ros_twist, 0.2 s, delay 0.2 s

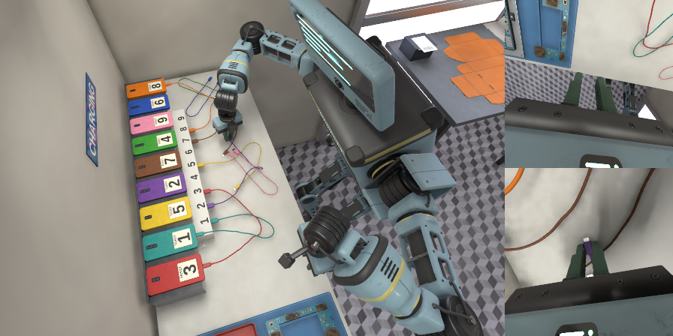R 439 -274 863, 4 2 -100, -96 -28 -4, 12. L 370 343 1092, 1 2 -100, -2 -100 -2, 23. Base. Camera 566 494 1857, -15 -51 -85, -96 29 0

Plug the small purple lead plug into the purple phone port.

right_twist: {linear: {x: -0.001, y: -0.004, z: 0.005}, angular: {x: 0.00, y: 0.00, z: 0.00}}
right_gripper: {position: 0.006}
left_twist: {linear: {x: 0.000, y: 0.000, z: 0.000}, angular: {x: 0.00, y: 0.00, z: 0.00}}
left_gripper: {position: 0.023}
cmd_vel: {linear: {x: 0.000, y: 0.000}, angular: {z: 0.00}}
